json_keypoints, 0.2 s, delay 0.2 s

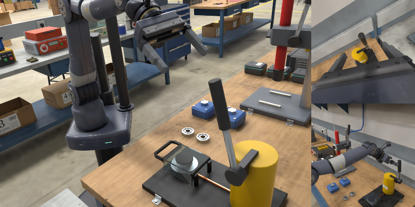R 549 387 452, 66 48 -58, 56 -83 -6, 110. Camera 1105 320 631, -89 -1 -46, 4 99 -9
{"arm": {"points": [469.9, 328.5, 520.6, 512.7, 440.5, 455.6, 585.1, 332.8, 447.6]}}

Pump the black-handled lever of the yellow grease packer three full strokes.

{"arm": {"points": [465.7, 325.4, 525.4, 508.3, 437.3, 460.0, 580.7, 329.6, 452.1]}}
